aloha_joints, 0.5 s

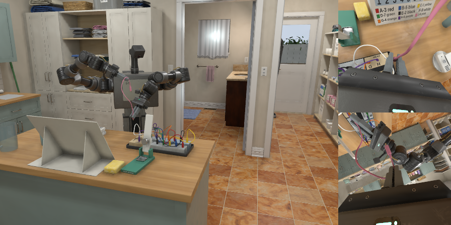R joints 110 41 -72 93 -53 32 -72, 568 -97 414, 18 87 -47, -92 31 23, 3. L joints 107 10 -98 81 -48 9 110, 639 -73 194, 29 -57 -77, -87 -50 4, 10. Torso joints 719. Base. Camera 2258 -195 631, -95 20 -25, 21 98 0
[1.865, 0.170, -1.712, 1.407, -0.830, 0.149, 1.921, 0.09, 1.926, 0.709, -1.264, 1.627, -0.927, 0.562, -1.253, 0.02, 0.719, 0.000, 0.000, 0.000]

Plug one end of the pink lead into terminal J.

[1.708, 0.111, -1.798, 1.349, -0.745, -0.074, 1.946, 0.00, 1.675, 0.851, -1.296, 1.799, -0.805, 0.454, -1.386, 0.03, 0.719, 0.000, 0.000, 0.000]
